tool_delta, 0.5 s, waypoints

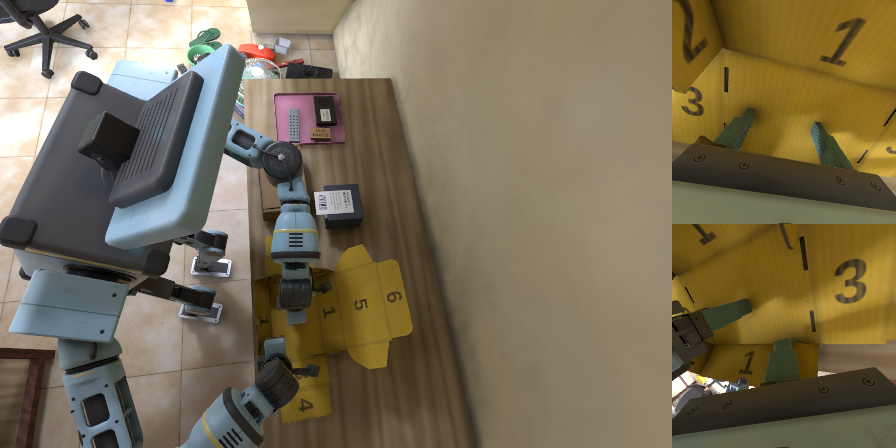R -36 988 33, -6 93 37, 14 37 -92, 0. L 5 1008 143, 0 100 0, 15 0 -99, 79. Base. Camera 1022, 11 92 37, 99 -12 0

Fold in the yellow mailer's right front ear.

R542501502500500500500 L502498510500501500501 B500500500
